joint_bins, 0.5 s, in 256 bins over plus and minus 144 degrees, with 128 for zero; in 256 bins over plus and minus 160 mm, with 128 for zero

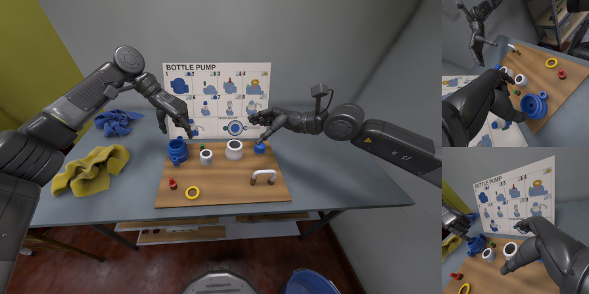R joints 86 64 -75 112 -93 33 -113, 533 -134 152, 0 82 -57, 100 0 0, 96, tips 15 -12 123, 21 106 124, 4 106 125, -13 107 122, -28 104 102. L joints 94 29 -66 66 113 -95 -66, 550 120 129, -1 0 -100, 31 95 -1, 53, tips 15 0 125, 15 -93 126, 6 -44 75, -10 -40 67, -21 -39 60. Torso joints 198. Base. Head -3 37. Camera 151 -5 463, 70 -4 -71, -5 -100 1

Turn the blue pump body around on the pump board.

128 128 128 128 128 128 128 255 128 128 128 128 128 128 128 128 128 128 128 128 128 128 128 127 127 128 125 127 125 121 142 128 128 128 128 128 128 128 128 128 128 128 128 128 128 128 128 128 128 128 128 128
